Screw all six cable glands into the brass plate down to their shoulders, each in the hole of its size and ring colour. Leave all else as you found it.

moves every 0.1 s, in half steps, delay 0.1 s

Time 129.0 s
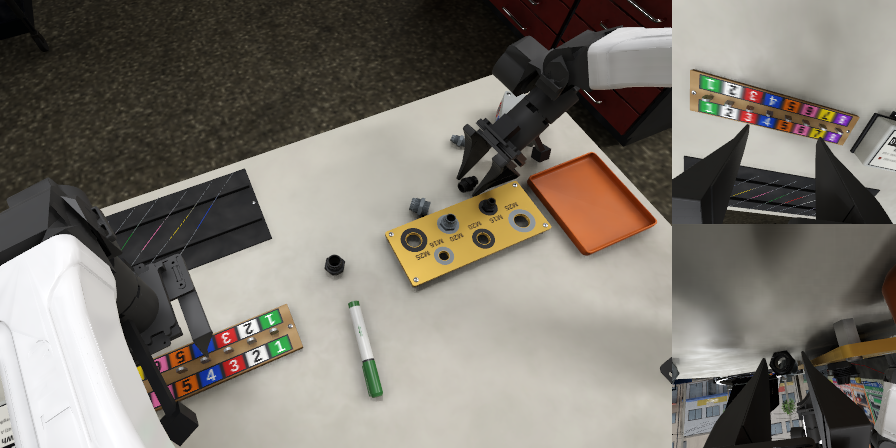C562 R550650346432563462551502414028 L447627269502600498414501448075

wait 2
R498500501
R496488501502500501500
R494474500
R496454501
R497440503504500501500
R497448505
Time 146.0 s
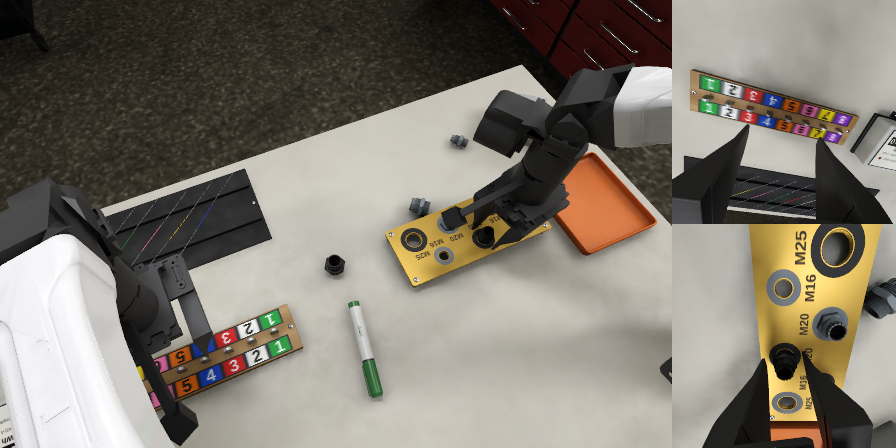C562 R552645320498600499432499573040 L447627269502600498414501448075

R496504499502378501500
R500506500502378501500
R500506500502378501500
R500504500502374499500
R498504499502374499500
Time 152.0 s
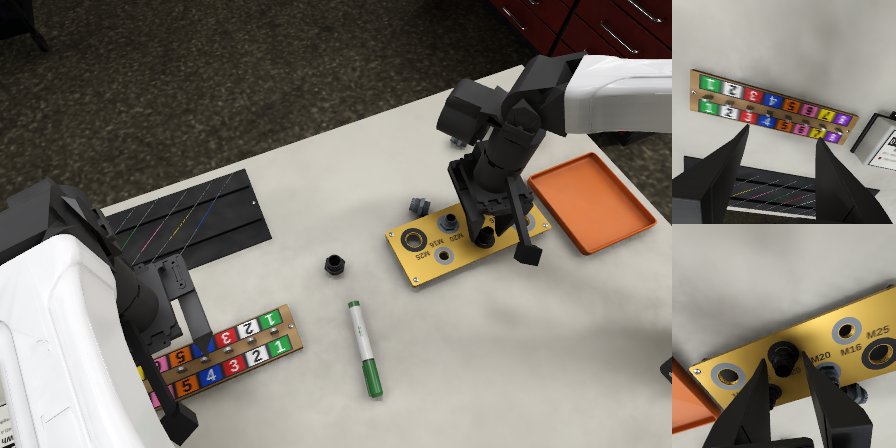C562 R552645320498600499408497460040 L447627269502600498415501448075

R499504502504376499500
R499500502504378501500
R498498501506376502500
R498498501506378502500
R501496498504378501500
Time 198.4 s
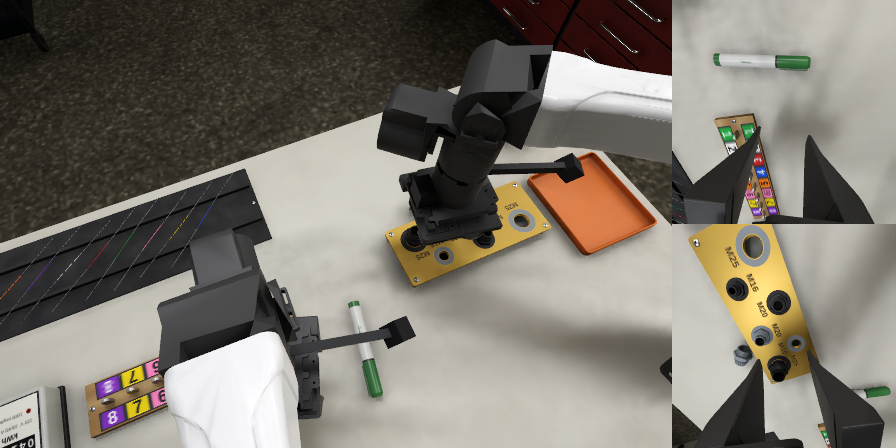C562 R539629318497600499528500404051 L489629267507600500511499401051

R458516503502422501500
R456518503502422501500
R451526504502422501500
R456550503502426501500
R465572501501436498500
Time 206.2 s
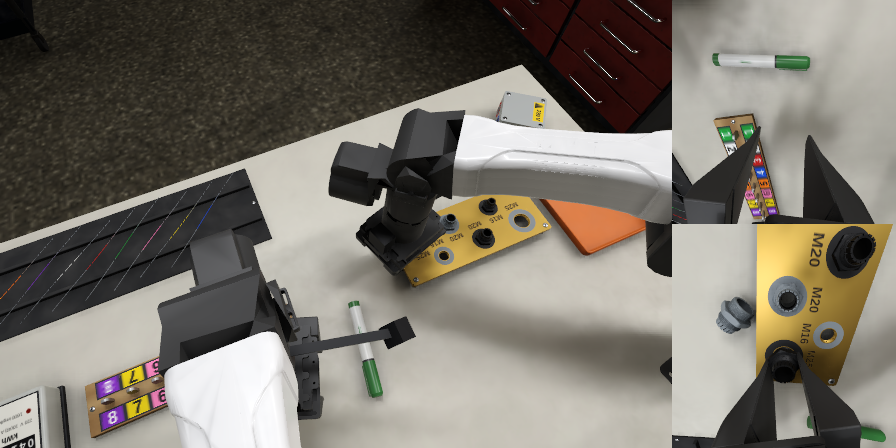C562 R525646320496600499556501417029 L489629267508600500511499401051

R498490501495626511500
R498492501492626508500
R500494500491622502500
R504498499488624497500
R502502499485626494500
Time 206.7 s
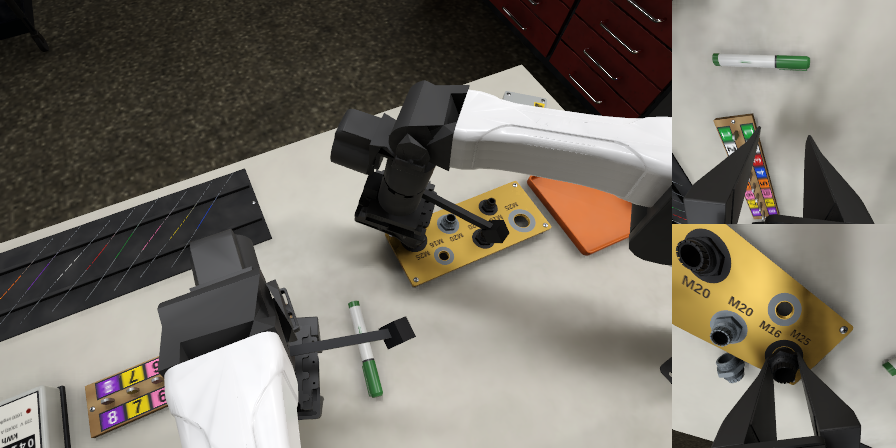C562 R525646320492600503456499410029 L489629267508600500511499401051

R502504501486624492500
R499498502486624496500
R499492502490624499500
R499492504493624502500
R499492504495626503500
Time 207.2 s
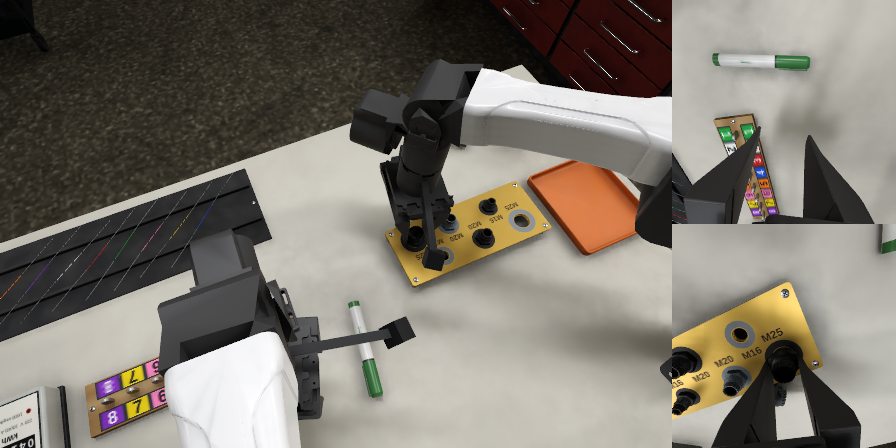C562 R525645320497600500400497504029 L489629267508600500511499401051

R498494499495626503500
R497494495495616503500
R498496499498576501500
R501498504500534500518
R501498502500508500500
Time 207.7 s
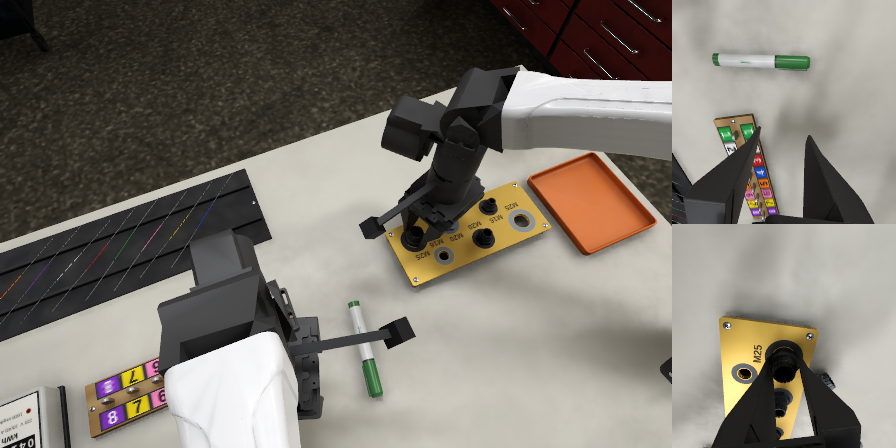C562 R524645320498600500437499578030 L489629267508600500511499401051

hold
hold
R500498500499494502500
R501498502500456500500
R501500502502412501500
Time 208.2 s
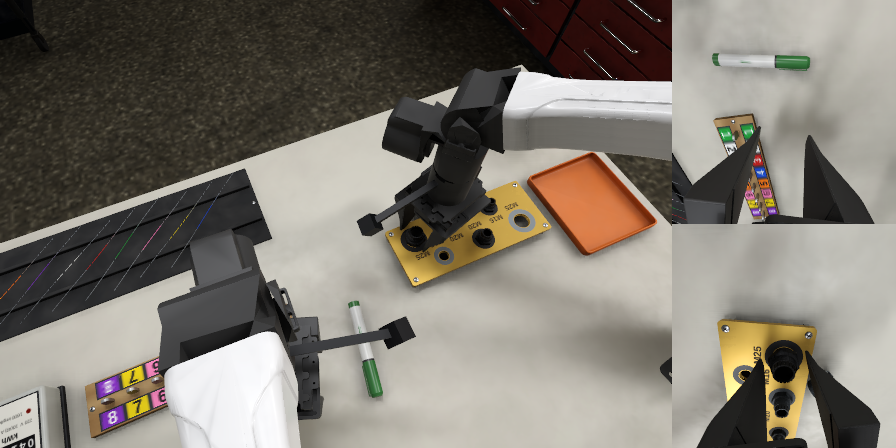C562 R525646320498600499435499576047 L489630267508600500511499401051

R496504501502384501500
R497508495502378501500
R502510499502378501500
R505508497504378501500
R499500496507376504500
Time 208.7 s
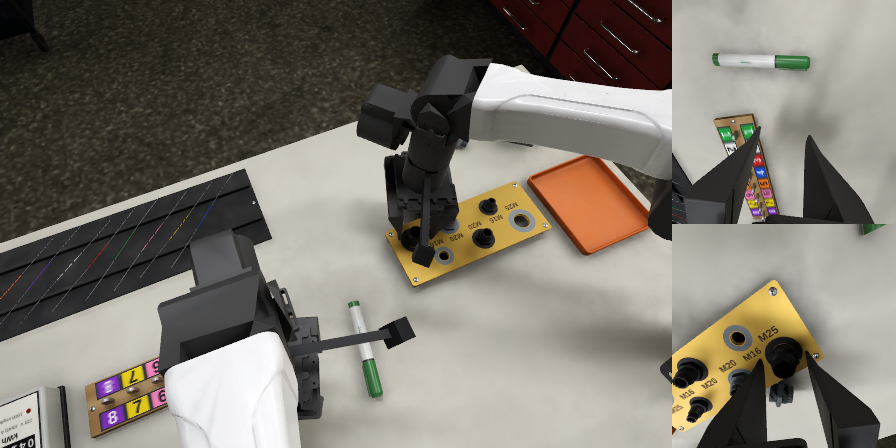C562 R525645320496600500403496478047 L489630267508600500511499401051

R497494495510376509500
R496494499512378507500
R499500502514380502500
R502500501513378497500
R501502498510378494500
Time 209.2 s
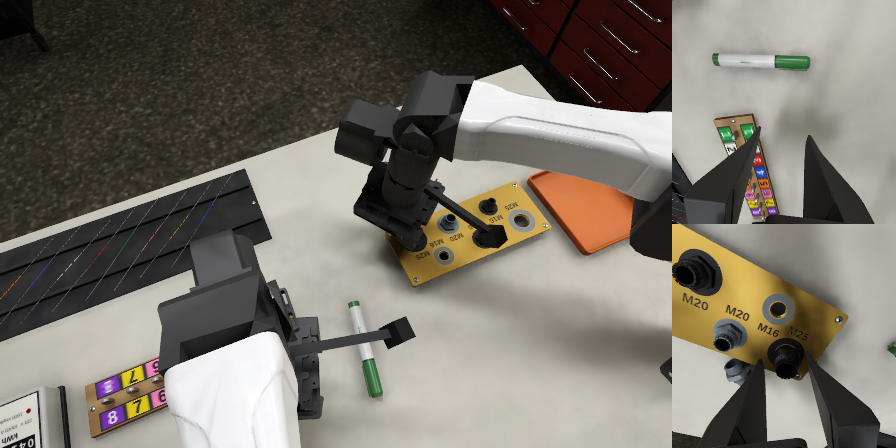C562 R525644320491600503461499408047 L489630267508600500511499401051

R501508498505378489500
R499510498501376488500
R496504499503376490500
R494498498503378497500
R500496494504378499500
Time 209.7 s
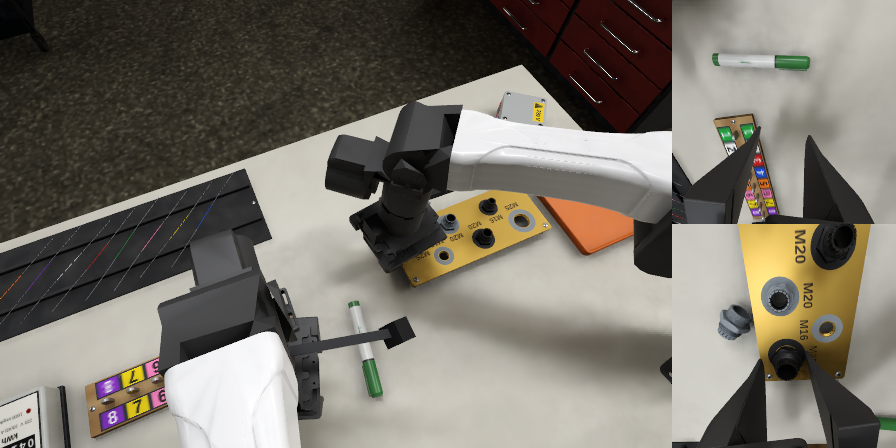C562 R524646320497600500568502427047 L489630267508600500511499401051

R499490496504378501500
R498484501505378503500
R498484506503386505500
R499488502501426504500
R499492502501466502500
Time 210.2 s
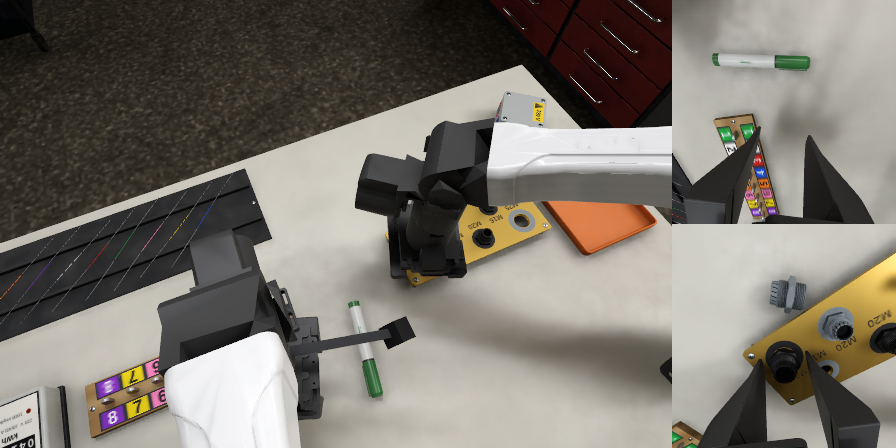C562 R524645320498600500600502507047 L489630267508600500511499401051

hold
hold
R502496501499500502460
R501498498500500500460
R501496498500500500460
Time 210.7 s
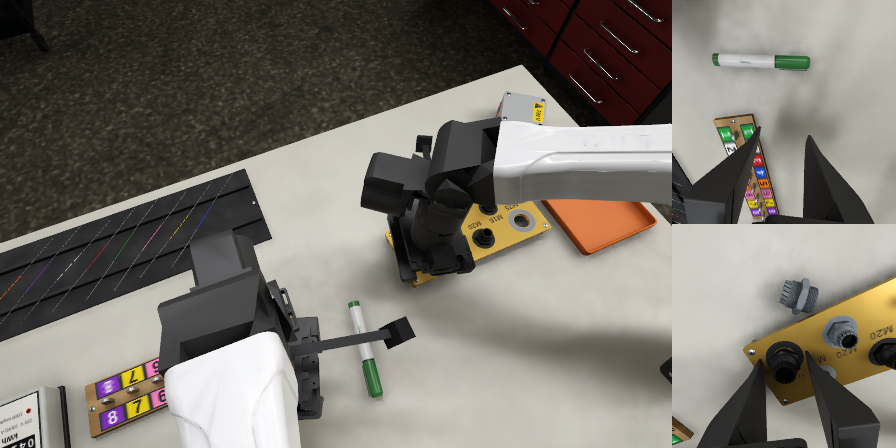C562 R524646320498600499599502514029 L489630267508600500511499401051

R500496500500508500470
R499502498498548499500
R499506496496592499500
R500508500497618497500
R503508503497622497500
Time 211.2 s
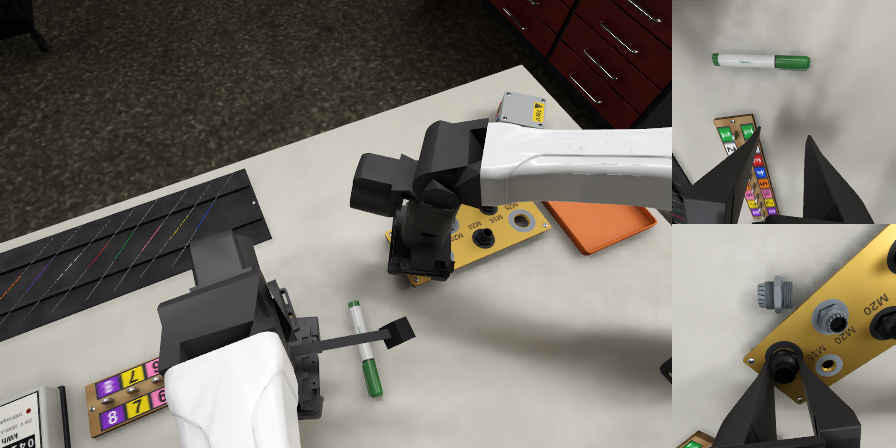C562 R525646320498600499597502474029 L489630267508600500511499401051

R502508501496622499500
R500506500498624501500
R498500499498626506500
R498492501497626512500
R496490501497624512500
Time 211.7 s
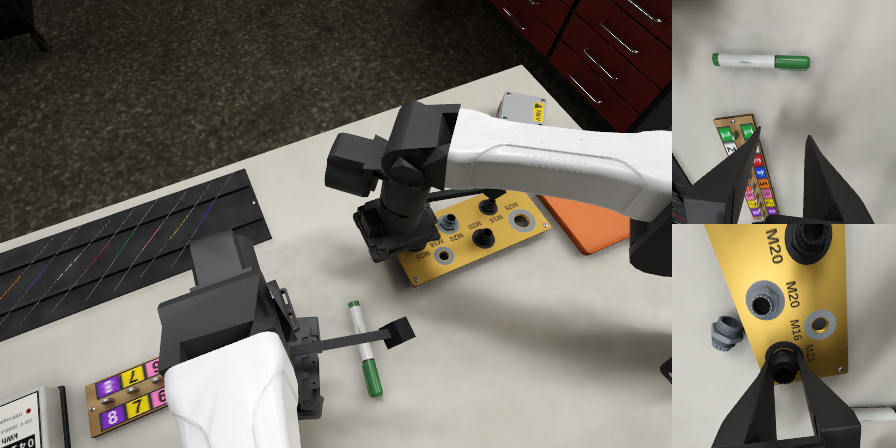C562 R525646320494600500516501401029 L489630267508600500511499401051

R496490501494624509500
R498494499491622504500
R500496500488624499500
R499502502487624494500
R499504502487624494500
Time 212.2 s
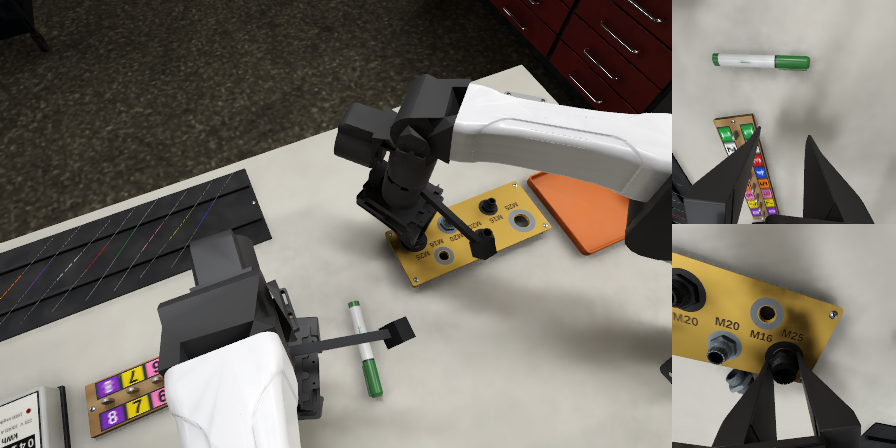C562 R525646320495600502423497436029 L489630267508600500511499401051

R497498503488624497500
R499492504492626500500
R498492506495626503500
R498492506495626503500
R498492501495622503500
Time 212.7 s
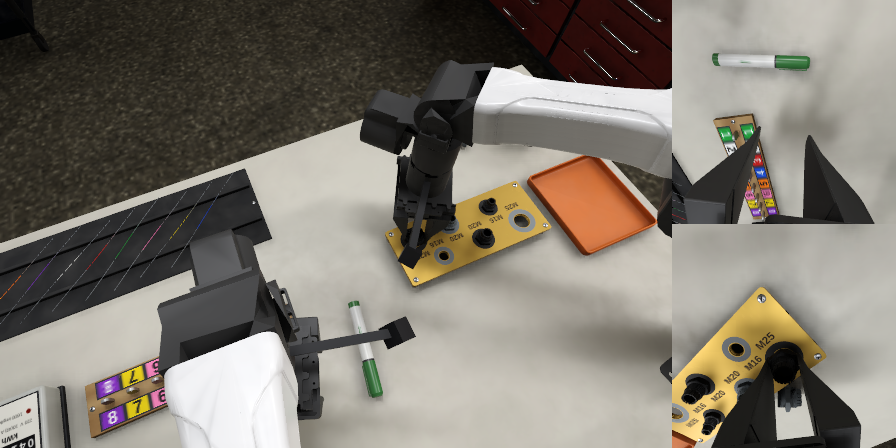C562 R525646320498600500403498525029 L489630267508600500511499401051

R497494497497614503500
R498496499498576501500
R501498504498534499518
R501498502500508500500
hold
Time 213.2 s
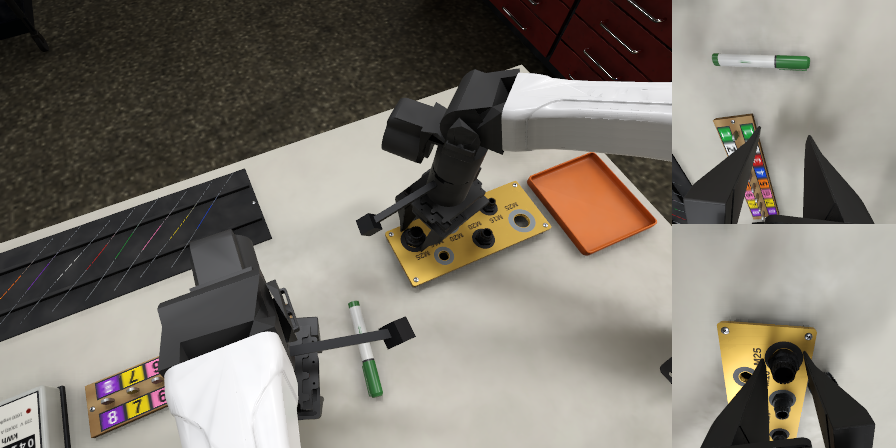C562 R524646320498600499438499579047 L489630267508600500511499401051

hold
R501496502502494501500
R501498502502456501500
R501498502502412501500
R498500501502384501500
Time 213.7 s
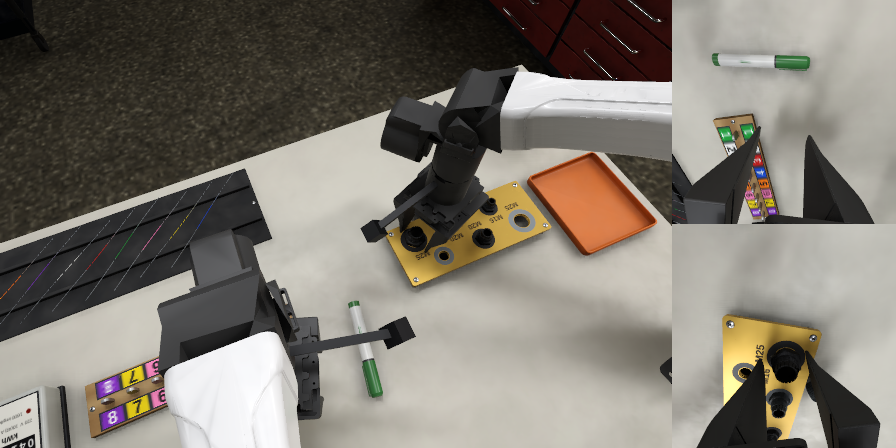C562 R525645319497600500418498558047 L489630267508600500511499401051

R499506498502376501500
R502510499502378499500
R502510499504376499500
R499502496507374504500
R499494496510376509500
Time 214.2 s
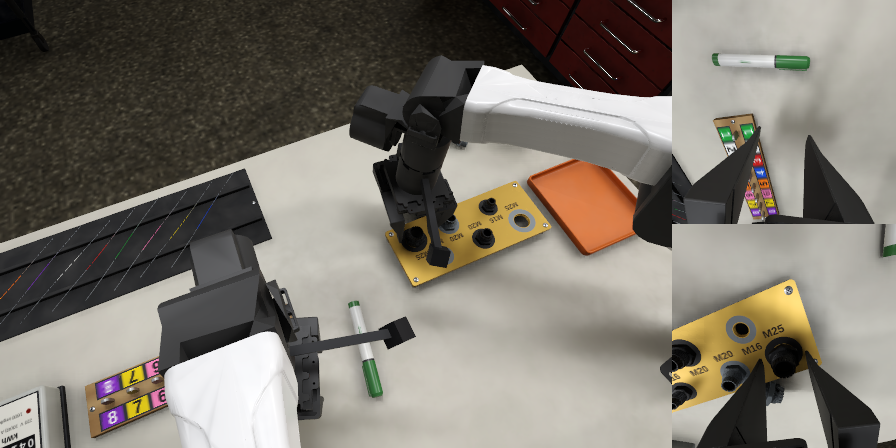C562 R524645320495600501410496457047 L489630267508600500511499401051

R500496500512378507500
R499500502514378504500
R500504500511376497500
R502508499508376492500
R501508498505376489500
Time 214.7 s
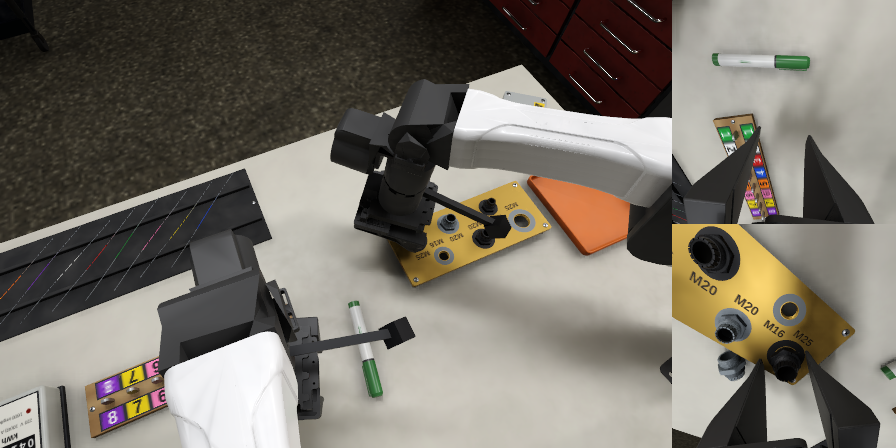C562 R525645320493600502491501400047 L489630267508600500511499401051

R498508499503376488500
R498502499502378492500
R499498498503378497500
R502492494504378499500
R497486495505380503500
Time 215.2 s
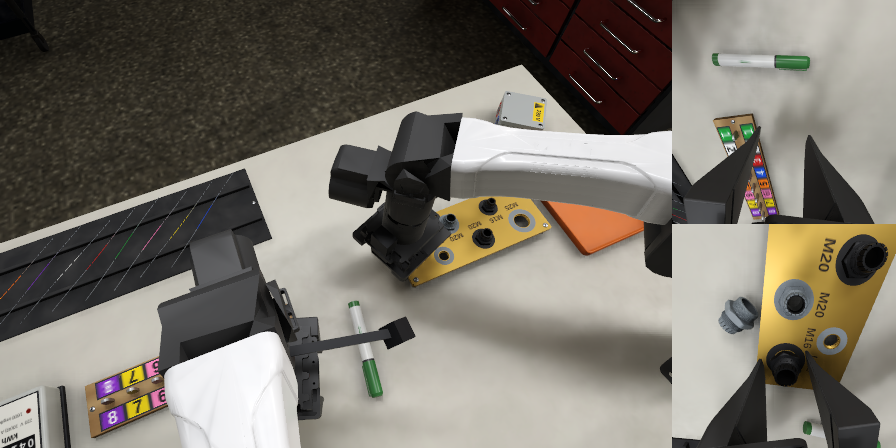C562 R525646320498600500582501442047 L489630267508600500511499401051

R496486501503378503500
R498488506503388503500
R498490501503426503500
R502490501501468502500
hold
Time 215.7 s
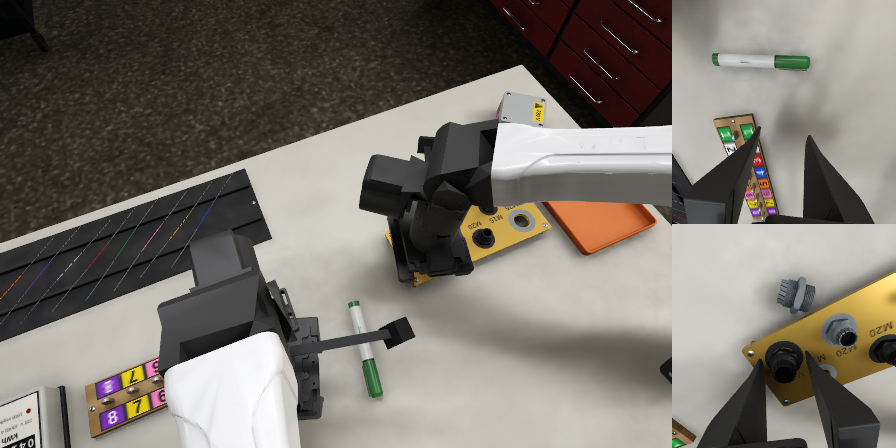C562 R524646320498600500599502514047 L489630267508600500511499401051

hold
R501494502499500502460
R500496500499500502460
R501496498499500502464
R500496500499508502500
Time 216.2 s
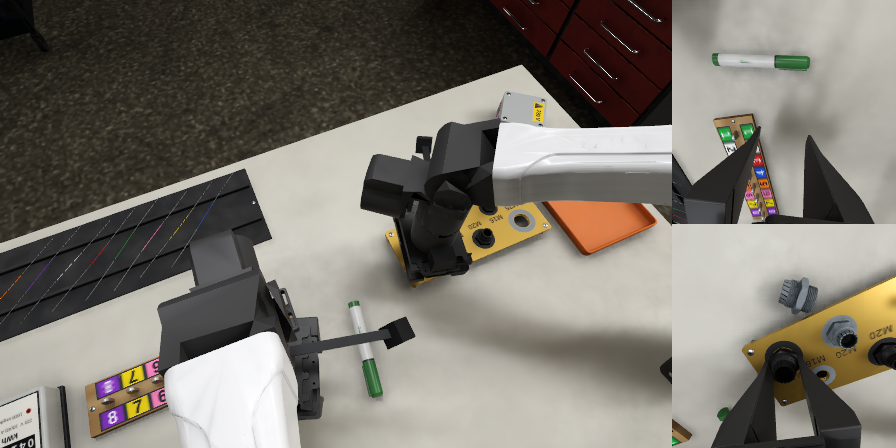C562 R524646320498600500599502514029 L489630267508600500511499401051

R499502498498548499500
R499508496496592499500
R502508501496620499500
R503508505496624499500
R502508501496624499500
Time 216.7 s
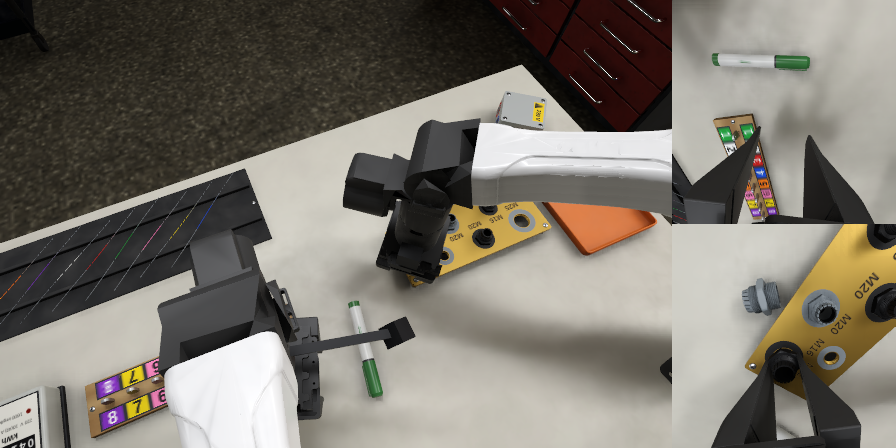C562 R525646320498600499585502447029 L489630267508600500511499401051

R500506500496626499500
R500500500497626505500
R498492501497624512500
R496490501497624512500
R496490501494624509500
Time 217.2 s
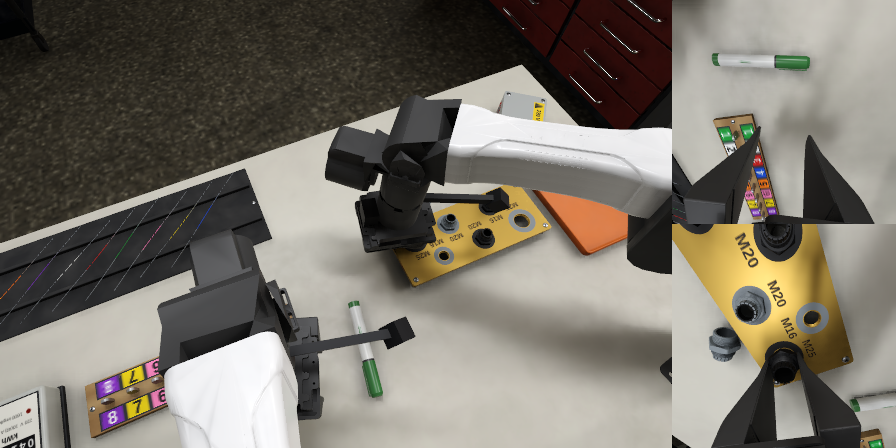C562 R525646320493600501495501400029 L489630267508600500511499401051

R498494499491622504500
R502498499488624499500
R502502501487624494500
R499504502488626493500
R499498504488624497500
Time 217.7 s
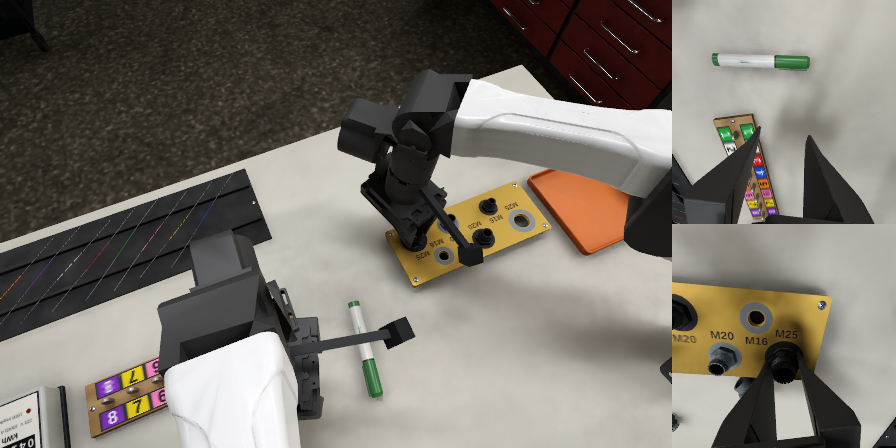C562 R525646320496600502411497454029 L489630267508600500511499401051

R499492504492626500500
R499492504495624503500
R499492504495624503500
R498492499495624503500
R497494497496614501500
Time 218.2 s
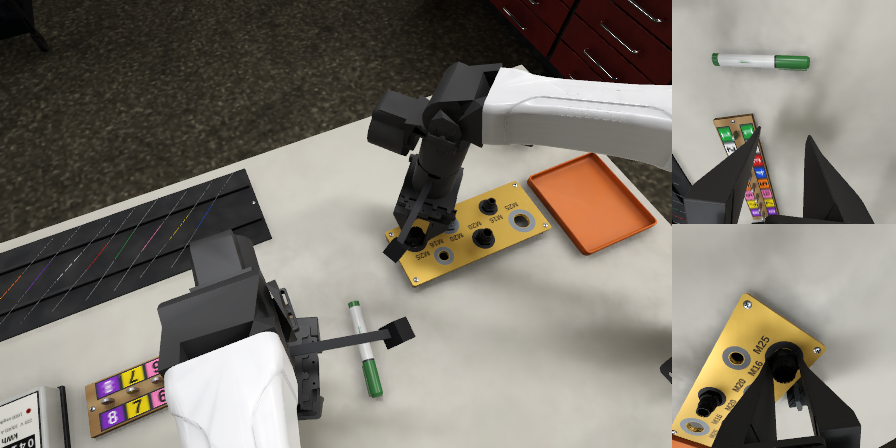C562 R524646319497600500416498554029 L489630267508600500511499401051

R500496500498576501500
R501498504499532502518
hold
R500498500500502500500
hold
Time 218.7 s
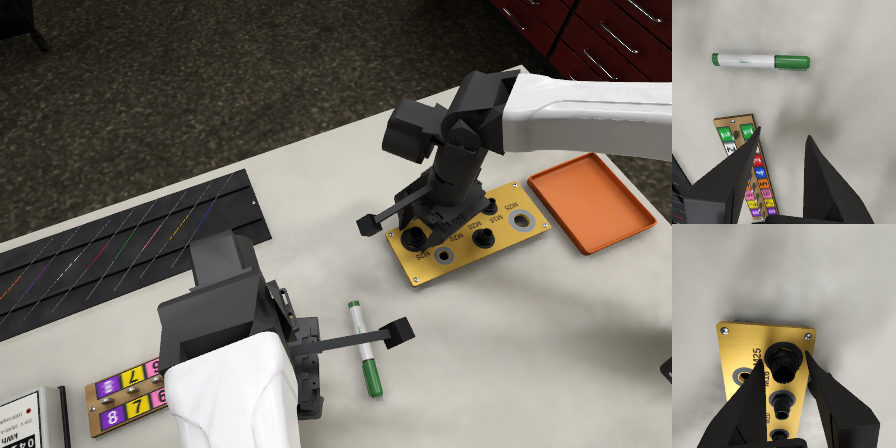C562 R524646320497600500438499578047 L489630267508600500511499401051

R501496502500494500500
R501498502500456500500
R501500504500412500500
R498504501502384501500
R499508496502376501500
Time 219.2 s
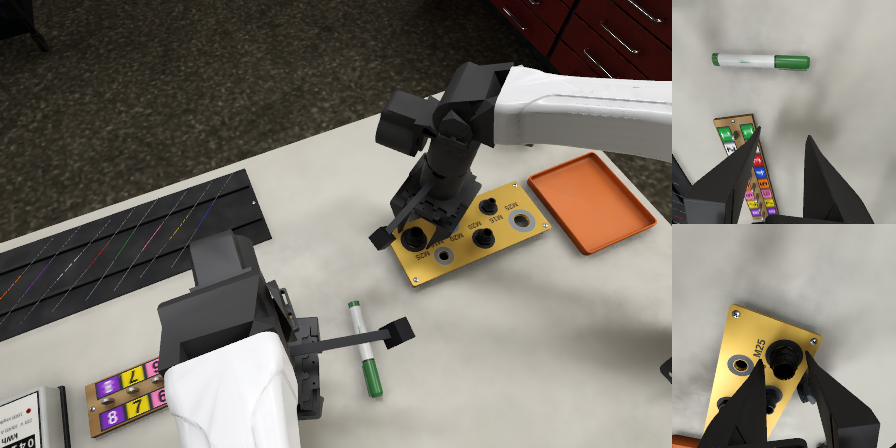C562 R524645319498600500408498539047 L489630267508600500511499401051

R503510497502376499500
R502510499504376501500
R499508498507378504500
R495506497509378506500
R496504499511376505500
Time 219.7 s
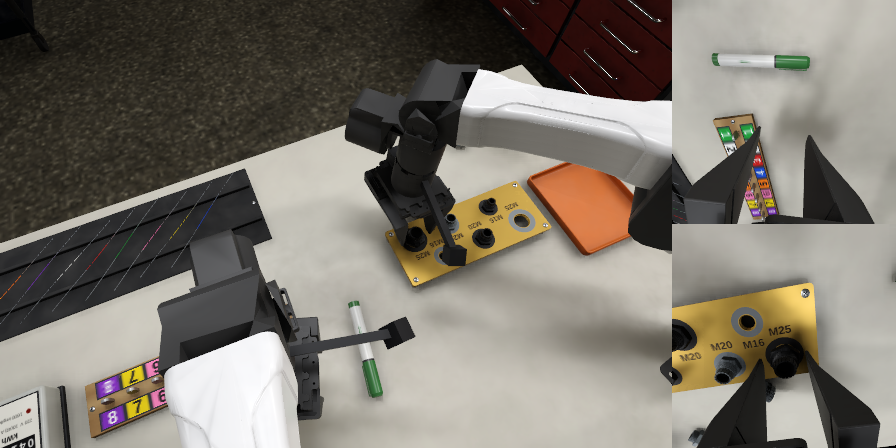C562 R524645320493600501420495440047 L489630267508600500511499401051

R498502501512378501500
R502504501511378497500
R503508497508378492500
R503510497505376489500
R501508498501378488500
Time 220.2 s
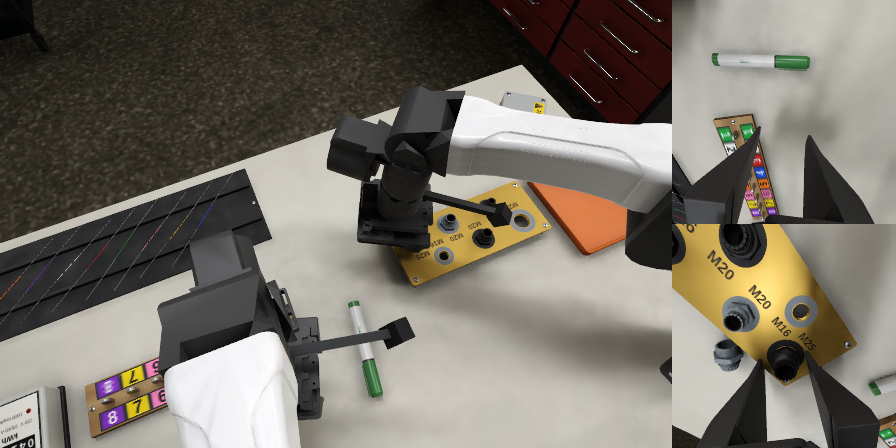C562 R524645320494600502511502401047 L489630267508600500511499401051

R501500498502376492500
R501496496503376497500
R502492494504378499500
R495486495503376503500
R499488502503380503500
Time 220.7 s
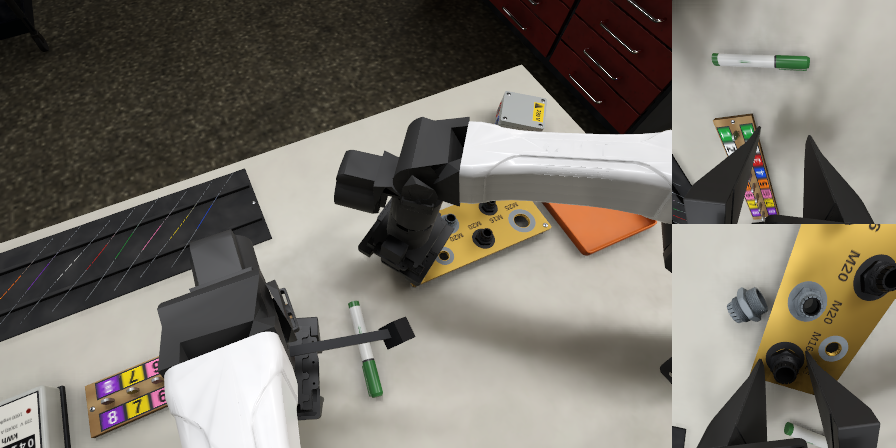C562 R524646320497600500592502461047 L489630267508600500511499401051

R502490507503386503500
R501490502503426503500
hold
R499492502501494502500
hold
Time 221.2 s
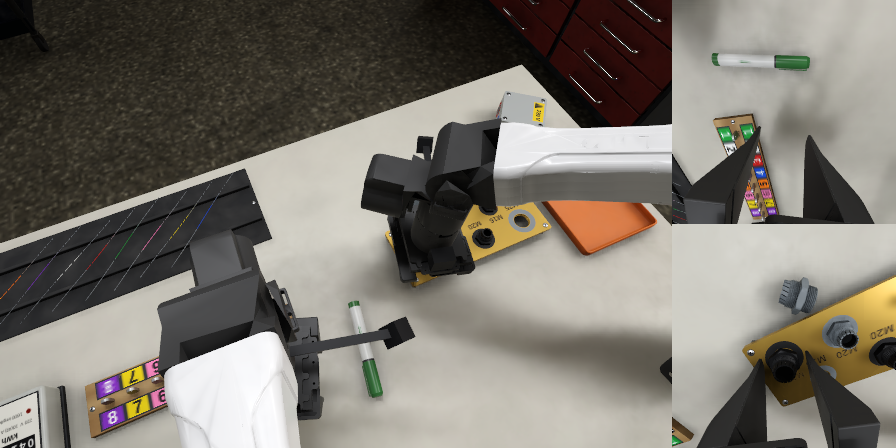C562 R524646320497600500599503513047 L489630267508600500511499401051

R501492502499500502460
R500494500499500502460
R499496498500500500460
hold
R500498500500508500500
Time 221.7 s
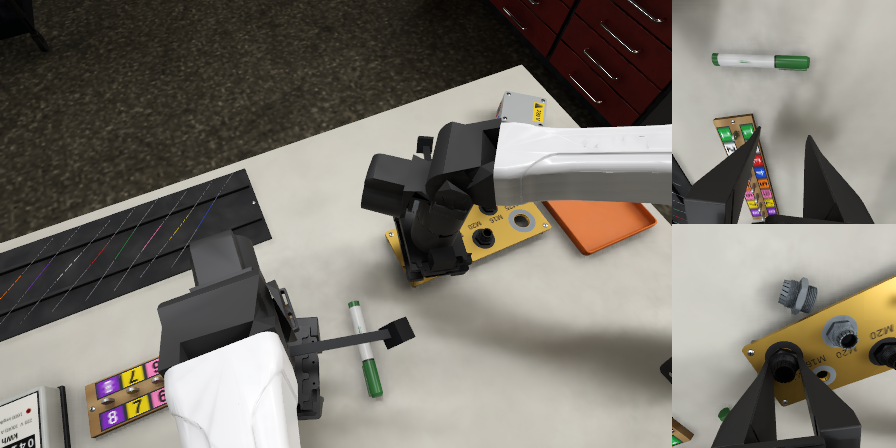C562 R524646320498600500599502513029 L489630267508600500511499401051

R499502498498546499500
R499508496496590499500
R500510500497618497500
R503510505497624497500
R502510501496624499500
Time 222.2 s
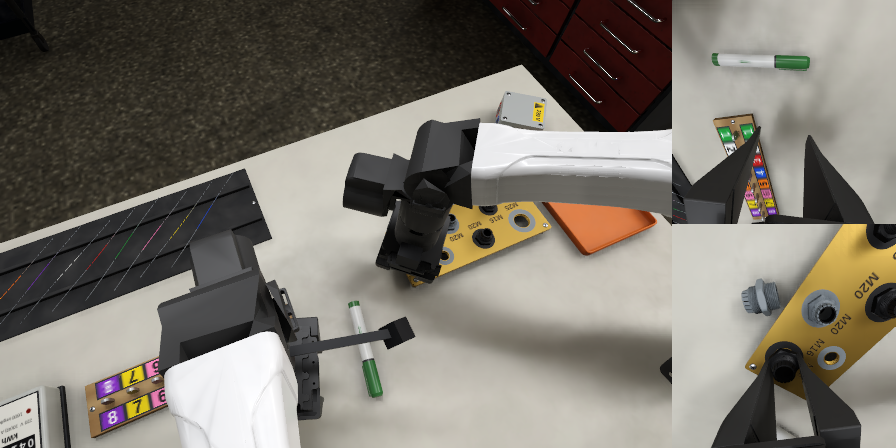C562 R525646320498600500584502446029 L489630267508600500511499401051

R501508498496624501500
R500500500497622505500
R498494501497622510500
R496492501497626512500
R496492501494624509500
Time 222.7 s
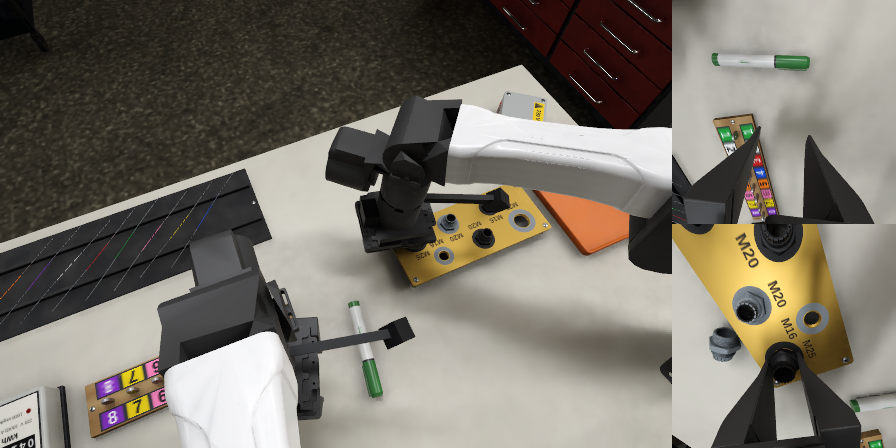C562 R525646320493600502495501400029 L489630267508600500511499401051

R498496499491624504500
R500500500488624499500
R499502502487626494500
R499504502486624492500
R499500504488626497500
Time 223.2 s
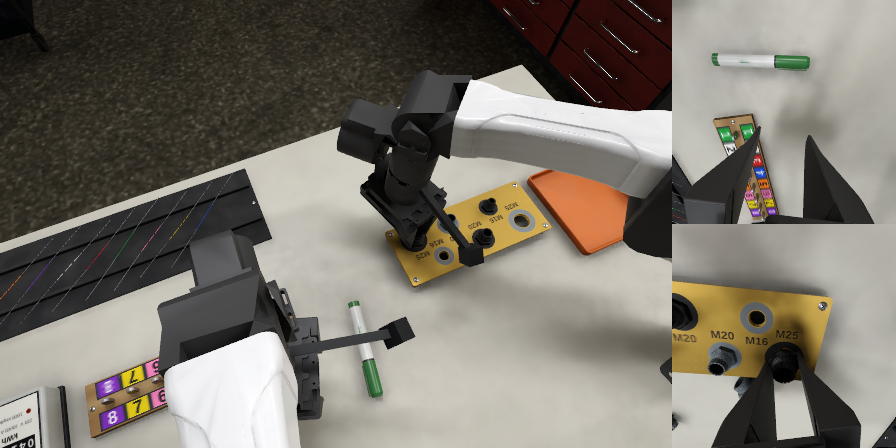C562 R525646320496600501411497454029 L489630267508600500511499401051

R497494505493624502500
R498492506495624503500
R498492506495626503500
R498494501495624503500
R497494497497616503500
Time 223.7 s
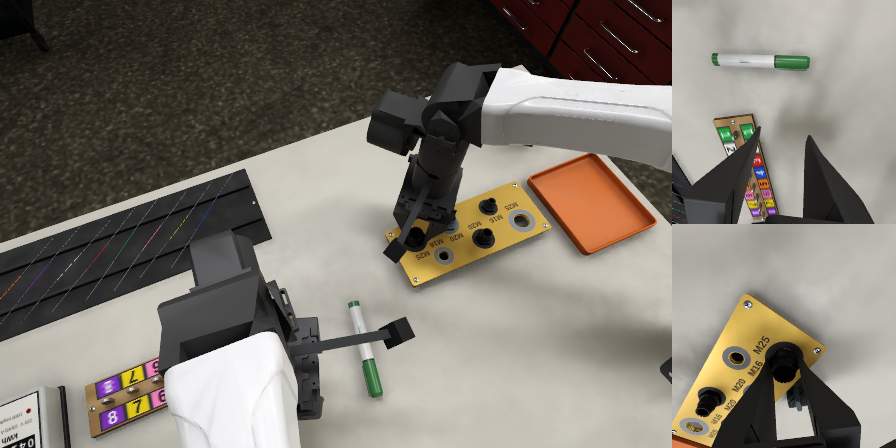C562 R524646319497600500416498554029 L489630267508600500511499401051

R498496499498576501500
R500498506498532499518
hold
hold
hold
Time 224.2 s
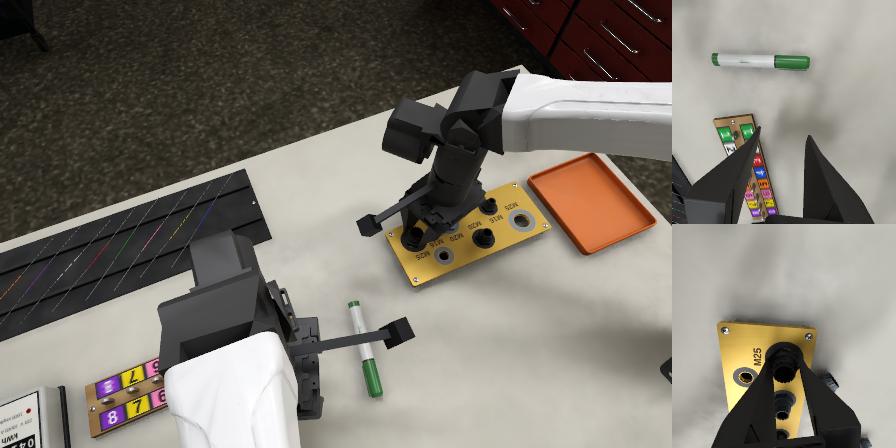C562 R524646320498600499438499578029 L489630267508600500511499401051

R499498502
hold
R499498502500496500500
R501500504502456501500
R501500504502412501500
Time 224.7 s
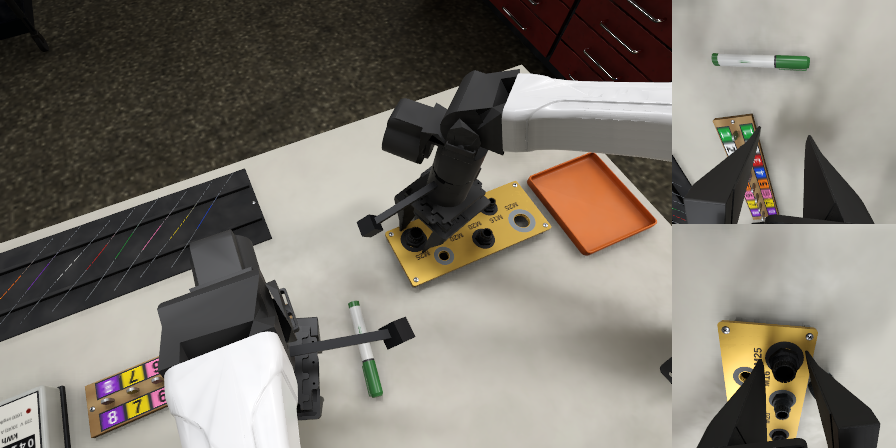C562 R525646320497600500430499572047 L489630267508600500511499401051

R498504501502384501500
R500510494502378499500
R503510497502378499500
R503508497502378499500
R501500498507378504500
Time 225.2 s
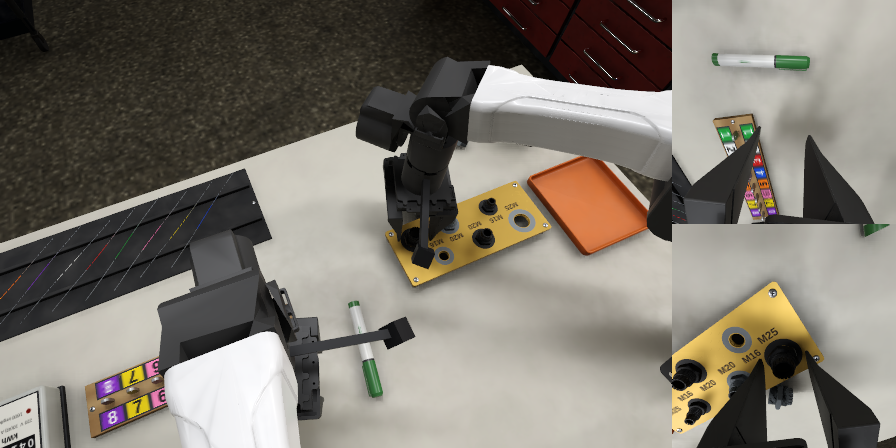C562 R524646320496600500401497488047 L489630267508600500511499401051

R499494496512376509500
R499496498512376507500
R498496501514376504500
R499500502511376497500
R498506501508378494500
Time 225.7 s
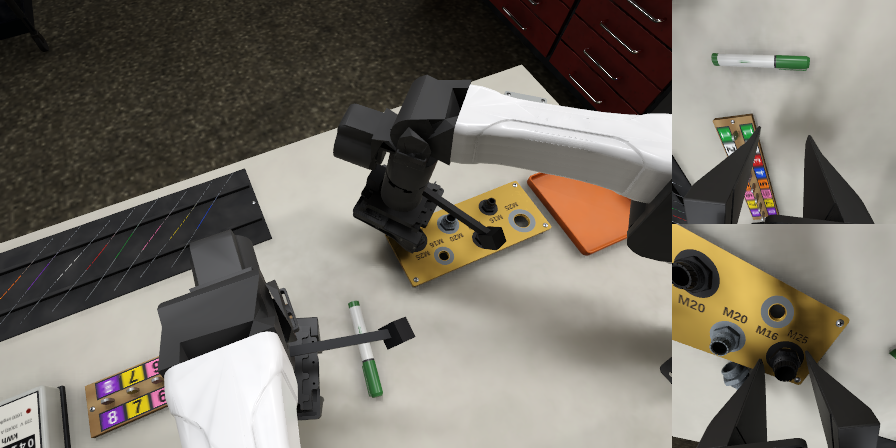C562 R525645319492600502472500404047 L489630267508600500511499401051

R498506499505380491500
R501504498503380490500
R498500499504376493500
R497498497505376497500
R495490497504376501500
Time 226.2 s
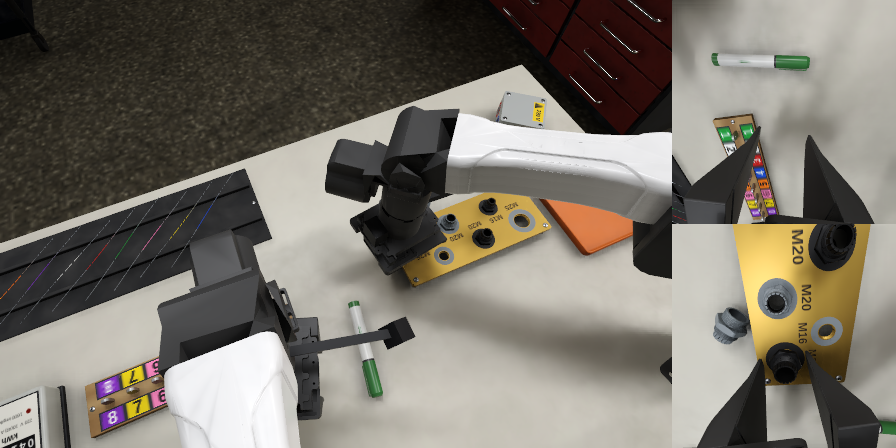C562 R524646319497600500568502427047 L489630267508600500511499401051

R499490498504378501500
R499490502506378502500
R502488507505388503500
R501488504503424503500
hold
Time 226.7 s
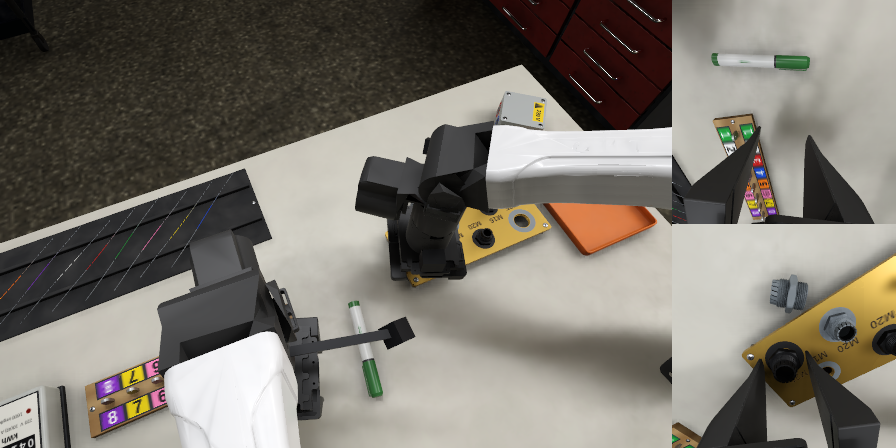C562 R525646320498600500599502511047 L489630267508600500511499401051

hold
R501492502
R501492502499500502460
R502496501499500502460
R501498498500500500460
